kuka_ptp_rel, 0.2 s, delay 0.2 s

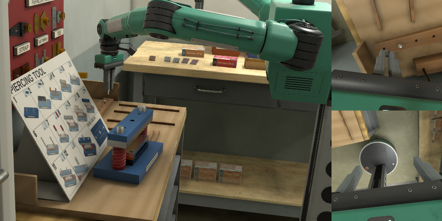R joints 120 51 -86 124 -59 101 -104, 410 -204 341, 0 1 -100, 0 -100 -1, 110. L joints 98 7 -111 65 -74 76 30, 699 2 90, 0 0 -100, 40 92 0, 8. Torso joints 615. Base. Camera 253 1670 566, 13 -94 -31, -99 -16 6

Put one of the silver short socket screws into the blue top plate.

R: PTP_REL {A1 -0.02, A2 0.04, A3 -0.01, A4 -0.04, A5 -0.02, A6 0.01, A7 -0.08}
L: PTP_REL {A1 2.99, A2 5.78, A3 -0.72, A4 6.85, A5 0.40, A6 0.08, A7 8.43}
L: GRIP(0.0)
